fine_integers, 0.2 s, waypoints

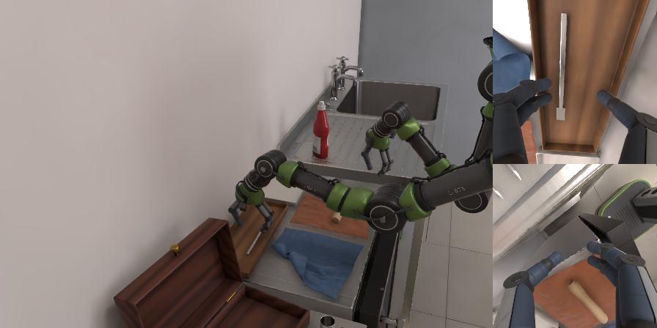R 402 -357 75, -3 1 -100, -80 60 3, 36, tips 0 -27 145, 12 26 147, -12 26 147. L 760 35 42, -1 0 -100, 100 -10 -1, 63, tips 0 40 141, 12 -40 141, -12 -40 141. Base. Camera 413 1146 856, 27 -85 -46, -96 -28 -5
40220,-35676,7533,13876,-27885,-301,3557,0,-2695,14518,1152,2571,14682,-1151,2574,14657,76033,3538,4234,-23216,-21083,63,6335,0,4048,14054,1151,-4020,14117,-1152,-3975,14114,0,0,0

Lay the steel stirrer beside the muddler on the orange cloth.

40211,-35677,7538,13875,-27887,-303,3546,0,-2703,14513,1152,2531,14675,-1152,2534,14650,75934,3454,3339,-23358,-21027,13,6380,0,4036,13976,1151,-4049,14163,-1151,-4045,14163,7,-2,-3
